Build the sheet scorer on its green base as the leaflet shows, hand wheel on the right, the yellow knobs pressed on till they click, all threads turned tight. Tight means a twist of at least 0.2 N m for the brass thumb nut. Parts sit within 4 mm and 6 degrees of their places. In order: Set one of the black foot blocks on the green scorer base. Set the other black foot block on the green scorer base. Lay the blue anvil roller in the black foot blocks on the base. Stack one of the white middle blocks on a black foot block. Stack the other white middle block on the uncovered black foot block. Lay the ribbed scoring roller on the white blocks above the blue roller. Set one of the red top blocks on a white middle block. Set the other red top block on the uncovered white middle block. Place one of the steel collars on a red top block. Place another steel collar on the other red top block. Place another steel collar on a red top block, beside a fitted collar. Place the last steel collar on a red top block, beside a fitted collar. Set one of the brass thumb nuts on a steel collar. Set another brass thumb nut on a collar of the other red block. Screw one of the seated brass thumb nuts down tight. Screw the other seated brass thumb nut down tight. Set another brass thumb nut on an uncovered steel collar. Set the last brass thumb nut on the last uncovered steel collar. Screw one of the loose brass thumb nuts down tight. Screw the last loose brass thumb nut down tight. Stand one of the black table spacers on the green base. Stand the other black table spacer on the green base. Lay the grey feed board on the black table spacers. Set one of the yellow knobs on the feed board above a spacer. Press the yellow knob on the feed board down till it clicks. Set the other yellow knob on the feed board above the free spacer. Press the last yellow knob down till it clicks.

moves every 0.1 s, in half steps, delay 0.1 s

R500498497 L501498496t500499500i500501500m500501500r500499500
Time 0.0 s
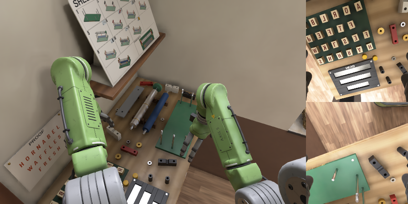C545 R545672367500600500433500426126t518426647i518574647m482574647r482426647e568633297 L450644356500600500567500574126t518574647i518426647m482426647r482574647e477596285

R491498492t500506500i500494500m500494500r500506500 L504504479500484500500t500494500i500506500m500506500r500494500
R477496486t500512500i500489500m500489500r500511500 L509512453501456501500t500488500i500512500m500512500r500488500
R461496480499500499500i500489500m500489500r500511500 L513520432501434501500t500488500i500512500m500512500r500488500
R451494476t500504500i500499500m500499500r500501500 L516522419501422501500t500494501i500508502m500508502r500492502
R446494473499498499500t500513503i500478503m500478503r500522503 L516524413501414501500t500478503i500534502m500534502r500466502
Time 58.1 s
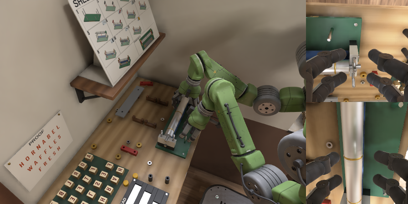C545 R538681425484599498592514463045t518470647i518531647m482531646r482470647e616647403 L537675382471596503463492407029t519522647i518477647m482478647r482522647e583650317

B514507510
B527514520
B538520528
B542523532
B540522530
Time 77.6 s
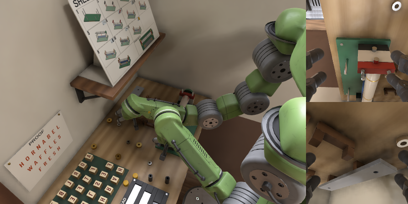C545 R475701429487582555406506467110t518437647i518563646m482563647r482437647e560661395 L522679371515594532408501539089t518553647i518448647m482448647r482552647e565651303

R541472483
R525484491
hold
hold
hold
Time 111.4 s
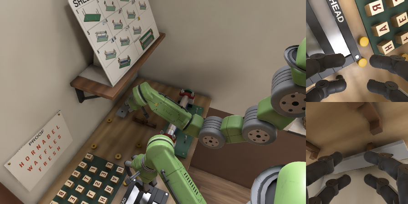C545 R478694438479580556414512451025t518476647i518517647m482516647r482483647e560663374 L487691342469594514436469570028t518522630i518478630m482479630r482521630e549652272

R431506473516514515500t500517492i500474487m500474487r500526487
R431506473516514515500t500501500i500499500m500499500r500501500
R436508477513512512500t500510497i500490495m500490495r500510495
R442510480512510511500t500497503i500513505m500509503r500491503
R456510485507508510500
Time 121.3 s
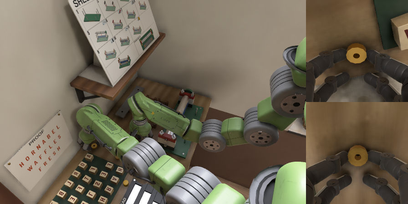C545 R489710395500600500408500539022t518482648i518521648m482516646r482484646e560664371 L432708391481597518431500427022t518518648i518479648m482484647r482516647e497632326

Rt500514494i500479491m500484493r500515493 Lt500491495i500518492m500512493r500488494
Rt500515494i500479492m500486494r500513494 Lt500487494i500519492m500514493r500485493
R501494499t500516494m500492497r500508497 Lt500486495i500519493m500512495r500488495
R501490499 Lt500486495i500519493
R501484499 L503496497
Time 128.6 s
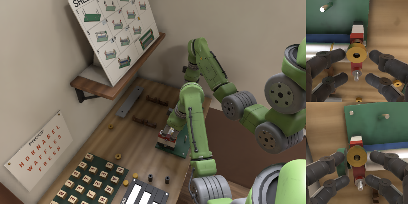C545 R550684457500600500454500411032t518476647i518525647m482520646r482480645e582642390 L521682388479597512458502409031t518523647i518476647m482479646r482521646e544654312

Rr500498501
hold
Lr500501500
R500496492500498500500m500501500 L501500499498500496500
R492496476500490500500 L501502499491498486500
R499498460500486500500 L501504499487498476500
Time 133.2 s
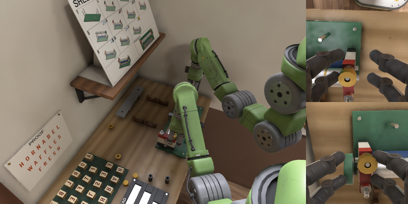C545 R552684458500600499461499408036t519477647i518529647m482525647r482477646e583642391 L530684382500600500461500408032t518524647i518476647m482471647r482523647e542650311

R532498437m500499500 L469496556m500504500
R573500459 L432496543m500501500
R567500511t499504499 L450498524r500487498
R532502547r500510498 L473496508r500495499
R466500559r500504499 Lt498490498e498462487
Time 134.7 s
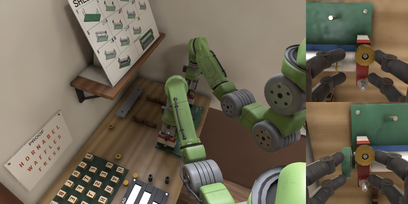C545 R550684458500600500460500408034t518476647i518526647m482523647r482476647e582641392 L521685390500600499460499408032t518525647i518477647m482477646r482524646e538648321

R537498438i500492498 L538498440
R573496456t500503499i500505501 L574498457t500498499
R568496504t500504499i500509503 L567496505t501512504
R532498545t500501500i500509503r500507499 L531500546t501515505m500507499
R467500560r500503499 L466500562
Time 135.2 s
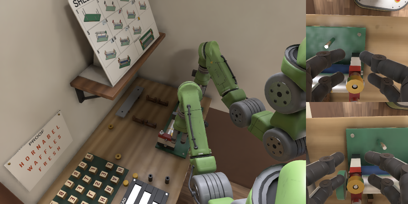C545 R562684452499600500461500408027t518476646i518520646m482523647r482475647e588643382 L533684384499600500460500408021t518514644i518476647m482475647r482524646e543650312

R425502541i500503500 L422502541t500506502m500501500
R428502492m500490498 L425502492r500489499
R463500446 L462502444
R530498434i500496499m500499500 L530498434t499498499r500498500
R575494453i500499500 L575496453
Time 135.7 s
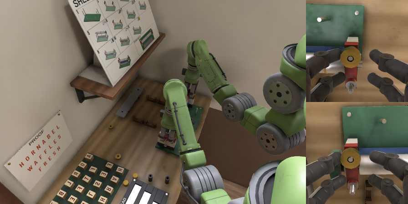C545 R550685453501600500461500408037t518471648i518525646m482523646r482477646e583643387 L521685385501600500461500408038t519524647i518470648m482477647r482523647e538649315

R574494504t500505498 L572496505
R538500544t500501499 L535500547m500510498
R469500562 L469500562
R423502546 L420502540m500501500
R434500511t500500501m500488498 L422500492r500489498
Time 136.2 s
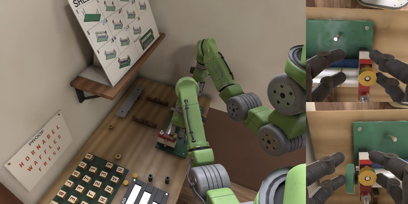C545 R557684458499600499461499408031t518476646i518524646m482531648r482476646e586642389 L528684390499600499461499408031t518523646i518476647m482477646r482532648e541649319

R464498480m500495499 L463502446
R487496479i500491498 L531500436r500498500
Ri500496499m500501500 L575498456
Ri500499500m500501500 L571496507i500506499r500501500
L535500547i500502500m500510498
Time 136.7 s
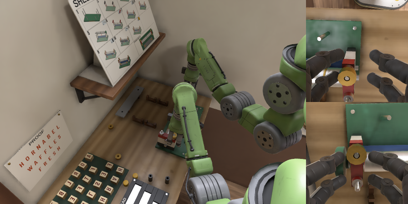C545 R550684456500600500461500408030t518476647i518523646m482523647r482476646e582642390 L530685382500600500461500408032t518524646i518476647m482470648r482523647e542650311

L469500559m500504499
L423500537
L428500489r500488498
R497498497 L465498444
L532498434r500498500
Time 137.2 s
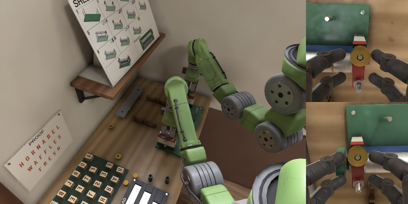C545 R550685457500600500461500408031t518476647i518524647m482524647r482477646e582643390 L520685388500600499461499408032t519525647i518476647m482477647r482524646e538648319

L575498456
L570498508
L536502546m500510498
L469498559
L426500543m500501500
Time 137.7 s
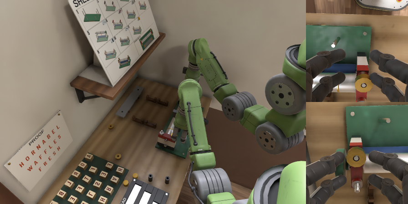C545 R550684456500600500461500408031t518476647i518524647m482524647r482477646e582642390 L532685388500600499461499408031t518524646i518477647m482476647r482532648e543650315

L437498509r500488498
L463498478r500495499
L481496482t498494499r500499500
hold
Lt500499500
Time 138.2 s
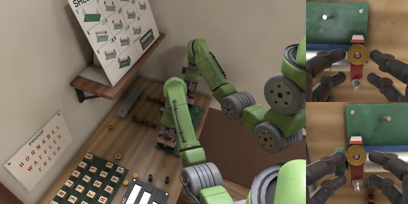C545 R550684456500600500461500408031t518476647i518524647m482524647r482477646e582642390 L520685388500600500461500408031t518523646i518477647m482477647r482523647e538649318

hold
Lt500501500
L500498497
R500498497503504503500
R503500497504510507500
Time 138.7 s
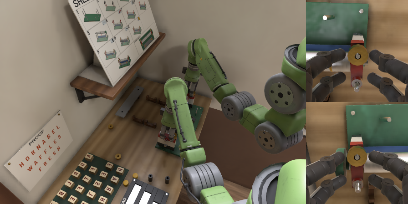C545 R550684457500600500460500408031t518476647i518524647m482524647r482477646e582642390 L521685389500600500461500408031t518524647i518477647m482477647r482523647e538649318

R506500497504514510500 L501498496500498500500
R506498497506516511500 L501500496501494501500
R503498497504510507500
hold
hold
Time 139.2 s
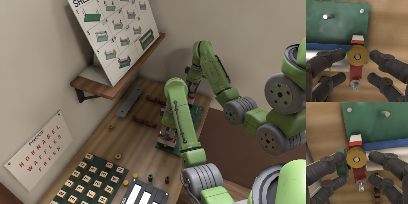C545 R551685457493600504451500413031t518476647i518524647m482524647r482477646e585647387 L521685388499600500463500407031t518524647i518477647m482477647r482523647e538649318

Rt500502499i500499500m500499500 Lt500499500i500502500m500501500r500499500
Rt500508499i500493500m500493500r500506500 Lt500493500i500508500m500507500r500493500
Rt500512500i500488500m500488500r500511500 Lt500488500i500512500m500512500r500488500
Rm500489500r500511500 Lt500498500i500504499m500503499r500497499
Rt500505497i500492496m500492496r500507497 Lt500487494i500522490m500520491r500480491
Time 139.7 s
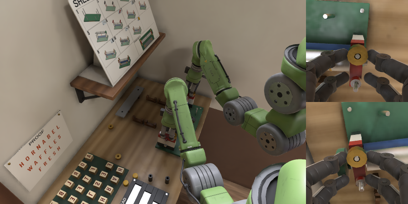C545 R550685457493600504451500413021t518482648i518519647m482517647r482483646e585647387 L521685388499600500463500407021t518519647i518482648m482484647r482516647e538649318

Rt500520488i500470483m500475485r500525486 Lt500472484i500540474m500535477r500465477
Rt500532478i500455467m500462470r500538471 Lt500463476i500551460m500545465r500455465
Rt500536477i500453464m500464471r500537471 Li500550462m500535473r500465473
Ri500453465m500468475r500533475 Lt500463476i500551461m500536472r500464472
Rt501537477i500451464m500466475r500535474 Lt500463477m500535473
R500494497
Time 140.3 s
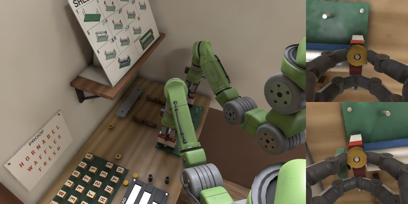C545 R550685457493600504451500413018t518483645i518517645m482504640r482495640e585647387 L521685388499600500463500407018t518517645i518483646m482495640r482504640e538650318

R501494499500508500500i500451463 L501496499501506499500
R501494499500518500500 L503496500501516499500
R503494500500522500500 L503496500500522500500
R503494500500522500500 L503496500500522500500
R503494500500522500500 L503496500500522500500
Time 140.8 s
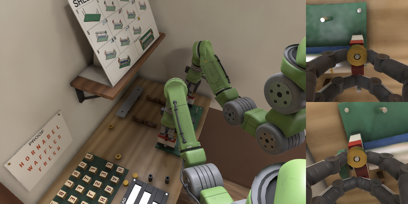C545 R551685457493600505441500419018t518483645i518517645m482504640r482495641e585647387 L521685389500600500452500412018t519517645i518483646m482495641r482504641e538649318

R501494499500522500500 L503496500500522500500
R504494498500524500500 L503496500500522500500
R504496498500524500500 L504496498500522500500
R501494499500524500500 L504496498500524500500
R503494497500522500500 L504496498500524500500
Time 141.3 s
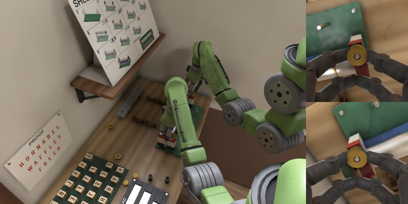C545 R551685458494600506425500433018t518483645i518517645m482504640r482495641e585649387 L521685390500600500436500423018t519517645i518483646m482495641r482504641e538648318

R503494497500516500500 L504496498500516500500
hold
hold
L503496497499512499500
Re499500504 L504496498499520499500e500484503
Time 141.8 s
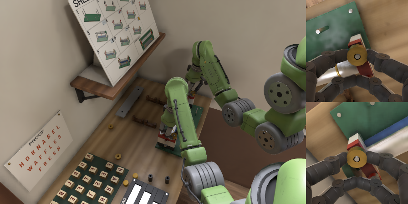C545 R552685458495600507420500440018t518483645i518517645m482504640r482495641e585649388 L522685390500600500428500430018t519517645i518483646m482495641r482504641e539648318

L504496498500524500500
R500494497500504500500 L504496498501524499500
R501494499500512500500 L504496498501524499500
R503494497501520499500 L504496498500524500500
R503494497501522499500 L506496497500524500500
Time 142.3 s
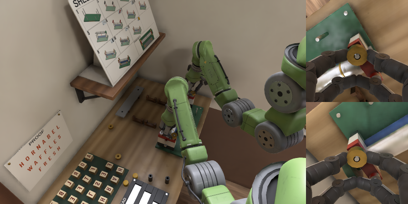C545 R552685458495600507417500444018t518483645i518517645m482504640r482495641e584650388 L522685391500600500415500447018t519517645i518483646m482495641r482504641e539646318

R503494497500524500500 L506496497500524500500
R503494497500524500500 L506496497500522500500
R503494497500522500500 L506496497500522500500
R503494497500514500500
L501496496500506500500
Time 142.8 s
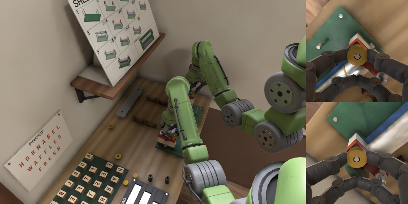C545 R552685459497600508408500460018t518483645i518517645m482504640r482495641e584651388 L523685391500600500407500464018t520517645i518483646m482495641r482504641e539645318

R500494497 L501496496i501551461e500482503
Li501551461e500482503
Li502551461
Li502551461
Rt501530484i500459476m500472481r500528481 Lt498471485i502542474m500529481r500472481
R500492497500500500500t500511496i500484494m500489495r500511495 L501494496500500500500t499489496i501516494m500511495r500489495
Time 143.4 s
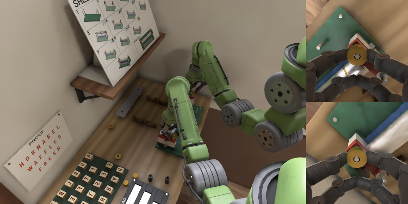C545 R552685459497600508408500461018t518483645i518517645m482504640r482495641e584651388 L523685391500600500407500464018t520517645i518483646m482495641r482504641e539644318

R500492497500498500500t500499500i500500501m500500501r500500501 L501494496500498500500t500501500i500500501m500500501r500500501
R500492497t500499500i500501500m500501500r500499500 L501494496t500501500i500499500m500499500r500501500
Rt500499499i500501499m500501499r500499499 Lt500501499i500499499m500499499r500501499
Rt500499499i500501499m500501499r500499499 Lt500501499i500499499m500499499r500501499
Rt500497499i500503499m500502499r500498499 Lt500503499i500497499m500498499r500502499
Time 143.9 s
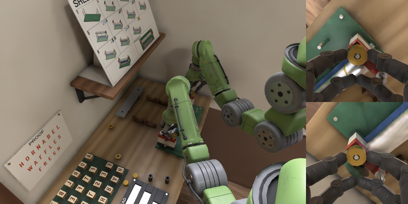C545 R552684459497600509409500460024t517480646i518520646m482507641r482492642e584650388 L523685391500600500407500463024t520520646i518480647m482493641r482507642e539643318

Rm500502500r500498500 Lm500498500r500502500
Ri500502500
R501500496t501500501m500509504r500492503 Lt499500501m500491503r500509503
Rt501500501i500501501m500512504r500489504 Lt499500501m500489504r500511504
Rm500512504r500489504 Lm500489504r500512504
Rt500499501m500509503r500492503 Li500499501m500492503r500508503
Lt500501501r500505502
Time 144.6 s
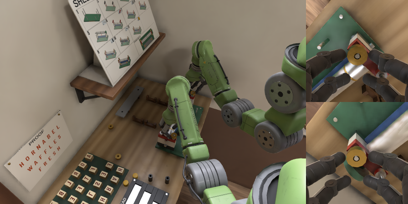C545 R552684458497600508408500460030t518477646i518523646m482518645r482482645e584650388 L523685391500600500407500464029t519523646i518477646m482482645r482518645e539643318

Lm500497501r500503501
R496486496499498501500r500498500 L496486496
R484464493496496502500m500501500 L486464495501498501500r500502500
R460458484496490502500t500496500i500504500m500505500r500495500 L462460491506500506500t500504500i500496500m500495500r500505500
R430472472497484506500 L429472485507504510500
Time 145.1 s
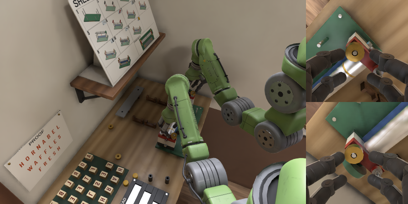C545 R551681458496600507409499459031t518477647i518523647m482523647r482477647e583648389 L522681391500600501407500463031t519524647i518476647m482477646r482523646e539641318

R409490465500482511500i500504500 L408494481507504513500
R400502463503480517500 L402514481506504514500
R400508463506478520500 L406530482505504515500
R403514463509476520500 L409540482503504514500
R404518461512476520500 L410548481505504513500
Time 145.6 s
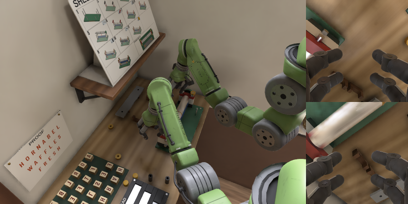C545 R527679449484599506418491443039t518473647i518527647m482527647r482473647e577650388 L498681386489599507406491466039t519528647i518472647m482473646r482527646e533644314

R404522461515476519500 L412552479503504511500
R404528461517474519500 L415552477502504510500
R404532461520474519500 L416552478503504508500
R404532461522474518500 L427548481503502508500
R406532460520474516500 L446540484
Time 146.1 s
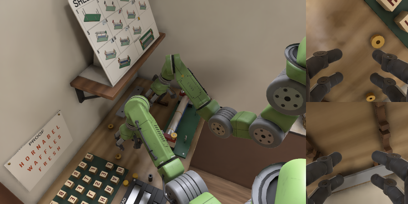C545 R500686439466593513436488424039t518473647i518528647m482527647r482473647e572660383 L473696381480598509406484470039t519528647i518472647m482473646r482527646e526651311

R407530461522474515500 L467526491
R407530461522476512500 L487512496
R406526460520478511500
R404524458517478508500
R404522458514478502500
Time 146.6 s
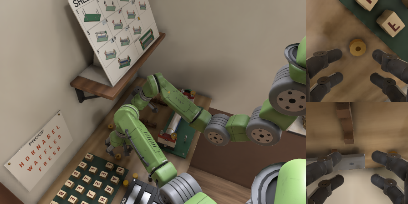C545 R473694428452586520457497410039t518473647i518528647m482527647r482473647e566663377 L465702379478597509406482470039t519528647i518472647m482473646r482527646e523653310

R403520460510480498500 L501498496500502500500
R413516467506482494500
R437514479500486489500
R464510488496490490500 L501498499
hold
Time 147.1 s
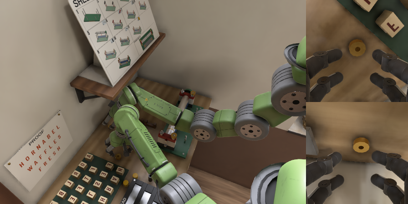C545 R449700418453586517474505404039t518473647i518528647m482527647r482473647e550656378 L465702378478597510406482471039t519528647i518472647m482473646r482527646e523653310

R501498499
R503496500500500500500
hold
hold
hold
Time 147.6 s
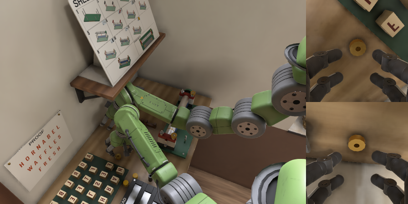C545 R448701418454588515476504403039t518473647i518528647m482527647r482473647e548654379 L465702379478597510406482471039t519528647i518472647m482473646r482527646e523653310

hold
R503498500 L503498500
hold
hold
L501500499
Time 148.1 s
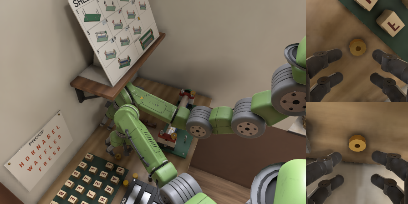C545 R448701418454588515476504403039t518473647i518528647m482527647r482473647e548654379 L465702379478597509406482471039t519528647i518472647m482473646r482527646e523653310

hold
R500500500 L500500500
R499508499497500492500 L497508500497500492500
R496518499494500483500 L494518500493498485500
R494522500491498480500 L490524502491498480500
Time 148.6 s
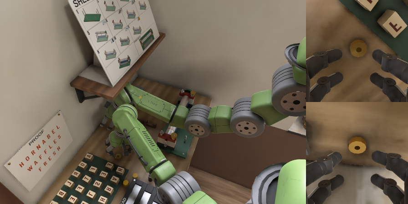C545 R447702418458590514476503403039t518473647i518528647m482527647r482473647e546653380 L465704379482598508406485471039t519528647i518472647m482473646r482527646e522652311

R494524500491498480500 L490524502491500480500
R496520502492500482500 L493520502492500482500
R497514500494500486500t500503500i500497500m500497500r500503500 L497514500494500486500t500496500i500504500m500502500r500497500
R500506500496500490500t500509500i500492500m500492500r500509500 L501508499497500492500t500491500i500509500m500508500r500492500
R503502497t500512500i500488500m500488500r500512500 L501502499498500496500t500487500i500513500m500512500r500488500
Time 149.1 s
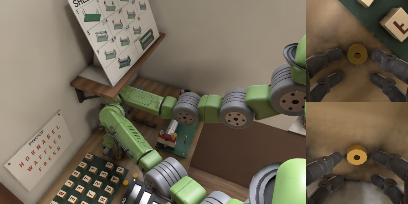C545 R446709418473596507477500403036t518474647i518527647m482526647r482474647e535642384 L463710380498600500404499471036t519526647i518474647m482473646r482526646e513645318

R503498497500500497500t500513500i500488500m500488500r500512500 Lt500487500i500513500m500512500r500488500
Rt500502499i500498499m500498499r500503499 Lt500494499i500506499m500510500r500493500
Rt500505497i500491496m500494497r500506497 Lt500500499i500501499m500505500r500495500
Rt500508495i500485494m500490495r500510495 Lt500493498i500509497m500503499r500497499
Rt500505498i500492497m500495498r500505498 Lt500487496i500516495m500508496r500490496
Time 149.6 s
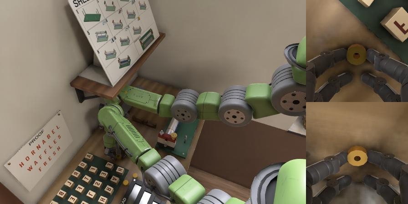C545 R446709418475597506477500403021t518482646i518519646m482515645r482486645e533639385 L463710380500600500404500471023t519518647i518480648m482487647r482514647e512644319

Rt500507498i500491497m500497499r500503499 Lt500482493i500523491m500515492r500484492
R503494497 L503498497503500503500t500482492i500526489m500516492r500484492
R503492497 L503494497504500507500t500483493m500511495r500489495
R503482497 L506488494507500515500i500526490
R503476497 L508482494509500522500m500509496r500491496
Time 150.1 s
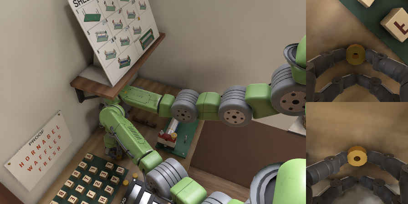C545 R446708418475597506477500403020t518482646i518519646m482510643r482491643e533639385 L463709380496600502404497471019t519515647i518480648m482494643r482506643e513646318

R504482498 L507486496
L504492498502500504500
R501498499
hold
hold
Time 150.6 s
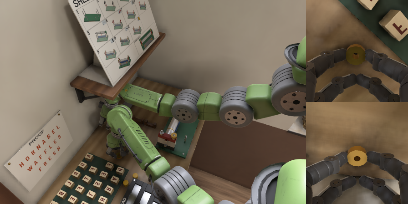C545 R446705418475597506477500403020t518482646i518519646m482510643r482491643e533639385 L464707379487599505405489471019t519516647i518480648m482494643r482506643e518650314

hold
R506496497
R506496497 L503496497
hold
hold
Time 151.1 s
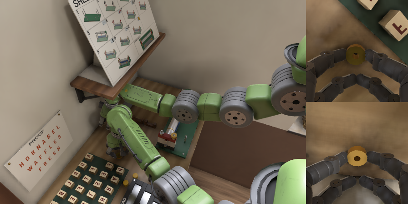C545 R446705418475597506477501403020t518482646i518519646m482510643r482491643e534639385 L464707379487599505405489470019t519516647i518480648m482494643r482506643e518650314

hold
R522496494506502514500 L503498497
R549492489513506527500e592606461 L507494498501500501500
R578482494515508528500i500490497m500499500r500501500e609606458 L530478504503492506500
R592464508513508524500t500509497i500488496m500497499r500503499e607580466 L554458510504480507500
R598456522510506515500t500510496i500486495m500495498r500505498e587552481 L567446517506470503500
